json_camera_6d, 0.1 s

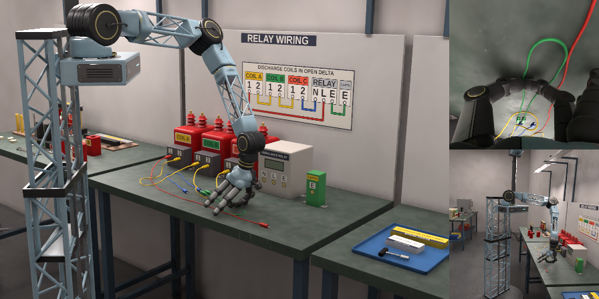R 44 223 2218, -20 90 39, -79 9 -61, 0, tips 0 -12 158, 30 124 158, 0 6 161, -30 124 157. Base. Camera 763, 0 -97 -24
{"arm": {"position": [0.044, 0.223, 2.218], "rotation": [0.584, 0.431, -0.688, -0.788, 0.094, -0.609], "gripper": 0.000, "thumb": [0.000, -0.012, 0.158], "index": [0.030, 0.124, 0.158], "middle": [0.000, 0.006, 0.161], "ring": [-0.030, 0.124, 0.157]}, "base": [0.000, 0.000, 0.000]}

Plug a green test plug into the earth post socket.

{"arm": {"position": [0.044, 0.224, 2.217], "rotation": [0.582, 0.431, -0.689, -0.788, 0.091, -0.609], "gripper": 0.000, "thumb": [0.000, 0.000, 0.151], "index": [0.030, 0.118, 0.163], "middle": [0.000, -0.014, 0.148], "ring": [-0.030, 0.118, 0.163]}, "base": [0.000, 0.000, 0.000]}
